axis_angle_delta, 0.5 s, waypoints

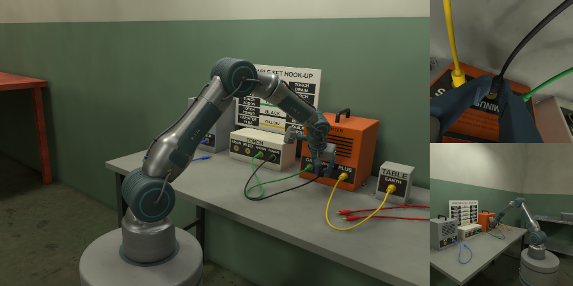R 654 -343 917, 51 -3 -86, 7 100 0, 19. Base. Camera -656 -577 1405, 84 45 -29, 48 -88 2

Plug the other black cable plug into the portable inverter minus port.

position: 1.3 -0.2 0.1; gripper: 0.0
